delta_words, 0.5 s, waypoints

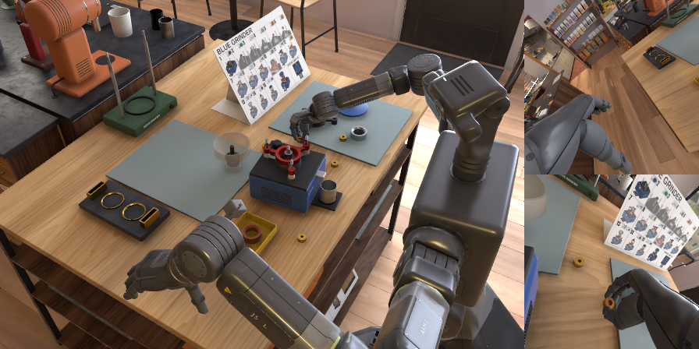R 106 1102 1372, -1 100 0, -51 0 86, 12, tips 16 34 124, 24 61 125, 6 61 124, -10 41 59, -21 40 54. L -169 733 497, 0 100 0, 90 0 -44, 96, tips 15 12 123, 21 -106 124, 4 -106 125, -13 -107 122, -28 -104 102. Base. Camera 1142, -2 68 73, 100 2 0

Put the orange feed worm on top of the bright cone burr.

R left 17 up 90 near 72 ccw 9 close 12t500513496i499493498m500493497r500501498l499501498 L right 0 B500500500
